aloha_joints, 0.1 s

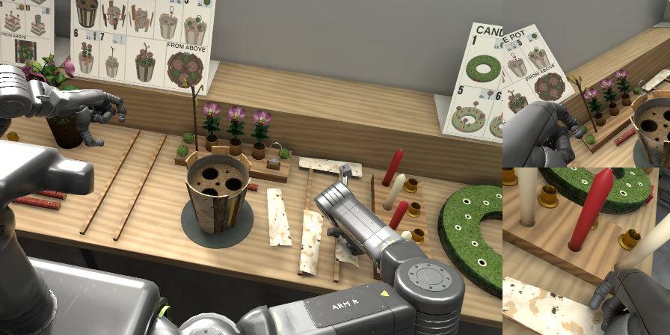R joints 103 68 -122 99 62 -76 136, 461 -469 909, 22 18 -96, -3 -98 -19, 28, tips 16 17 109, 16 76 110, 6 45 63, -10 43 56, -22 42 51. L joints 66 36 -30 121 66 -94 52, 440 96 1176, 5 -38 -92, -95 28 -16, 39, tips 15 -10 115, 15 -84 116, 6 -44 74, -10 -40 66, -21 -39 60. Torso joints 327. Base. Camera -176 -280 1796, 68 8 -73, 17 -98 6
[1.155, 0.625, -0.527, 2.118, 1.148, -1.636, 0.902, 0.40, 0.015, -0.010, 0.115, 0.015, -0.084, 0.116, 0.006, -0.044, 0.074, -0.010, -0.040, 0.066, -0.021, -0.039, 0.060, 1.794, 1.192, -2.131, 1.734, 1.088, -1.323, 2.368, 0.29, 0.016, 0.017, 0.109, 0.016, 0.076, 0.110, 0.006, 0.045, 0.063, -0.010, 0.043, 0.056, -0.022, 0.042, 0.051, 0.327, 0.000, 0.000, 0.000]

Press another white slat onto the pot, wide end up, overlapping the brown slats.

[1.155, 0.625, -0.527, 2.118, 1.148, -1.636, 0.903, 0.41, 0.015, -0.011, 0.114, 0.015, -0.084, 0.115, 0.006, -0.044, 0.074, -0.010, -0.040, 0.066, -0.022, -0.039, 0.059, 1.794, 1.203, -2.129, 1.746, 1.063, -1.288, 2.318, 0.13, 0.016, 0.023, 0.108, 0.017, 0.071, 0.108, 0.006, 0.045, 0.064, -0.010, 0.043, 0.057, -0.022, 0.042, 0.051, 0.327, 0.000, 0.000, 0.000]
